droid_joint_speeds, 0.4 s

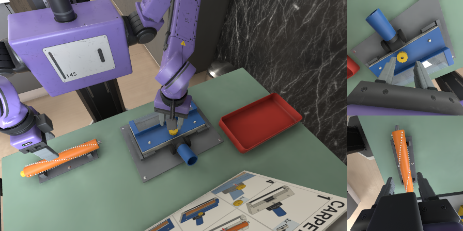R joints 142 48 57 121 93 99 119, 396 -164 117, 0 0 -100, 100 3 0, 56. L joints 157 23 27 108 -12 -76 -165, 466 182 106, 0 0 -100, -65 -76 0, 45. Torso joints 600. Base. Camera 728 26 599, -48 29 -83, 46 89 5

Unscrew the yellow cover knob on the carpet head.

[0.01, 0.01, 0.00, 0.00, 0.00, 0.00, 0.00, 0.40, -0.28, 0.23, 0.14, 0.07, -0.44, 0.08, 0.21, 0.53, -0.001, 0.000, 0.000, 0.000]
